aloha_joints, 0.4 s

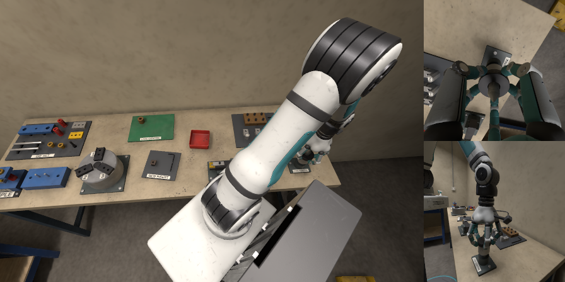R joints 97 28 116 0 36 158, -1 -468 112, 0 0 -100, -26 97 0, 53, tips 0 -35 146, 32 -10 146, 20 27 146, -20 28 146, -34 -11 146. Torso joints 767. Camera -11 133 842, 40 -40 -82, -71 -71 0
[1.700, 0.491, 2.021, 0.001, 0.630, 2.750, 0.33, 0.000, -0.035, 0.146, 0.032, -0.010, 0.146, 0.020, 0.027, 0.146, -0.020, 0.028, 0.146, -0.034, -0.011, 0.146, 0.767]

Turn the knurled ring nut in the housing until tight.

[1.700, 0.491, 2.018, 0.002, 0.634, 2.843, 0.35, 0.000, -0.035, 0.146, 0.033, -0.010, 0.146, 0.021, 0.028, 0.146, -0.022, 0.029, 0.146, -0.034, -0.011, 0.146, 0.767]
